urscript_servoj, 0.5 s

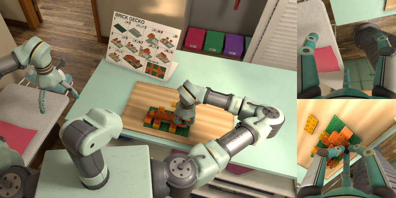R joints 89 67 -92 129 -133 104 39, 405 -323 83, 13 -5 -99, -97 18 -14, 11, tips 0 -13 146, 12 7 146, -11 7 146. L joints 108 45 -89 109 -116 122 -67, 451 218 235, 0 0 -100, 0 -100 0, 142, tips 0 82 147, 71 -41 147, -71 -41 147. Torso joints 370. Base. Camera -209 -106 970, 65 -6 -76, -7 -100 2
servoj([1.5584, 1.1723, -1.6127, 2.2450, -2.3262, 1.8225, 0.6877]) # right
rq_move(236) # right
set_thumb([0.000, -0.013, 0.146]) # right
set_index([0.012, 0.007, 0.146]) # right
set_middle([-0.011, 0.007, 0.146]) # right
servoj([1.8911, 0.7877, -1.5584, 1.9007, -2.0165, 2.1343, -1.1710]) # left
rq_move(0) # left
set_thumb([0.000, 0.082, 0.147]) # left
set_index([0.071, -0.041, 0.147]) # left
set_middle([-0.071, -0.041, 0.147]) # left
set_torso([0.370])
set_base([0.000, 0.000, 0.0000])

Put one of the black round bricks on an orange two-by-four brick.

servoj([1.5255, 1.1884, -1.6188, 2.2842, -2.3970, 1.7799, 0.7408]) # right
rq_move(255) # right
set_thumb([0.000, -0.006, 0.142]) # right
set_index([0.001, 0.000, 0.140]) # right
set_middle([0.000, 0.000, 0.140]) # right
servoj([1.8909, 0.7873, -1.5587, 1.8999, -2.0166, 2.1342, -1.1715]) # left
set_base([0.000, 0.000, 0.0001])
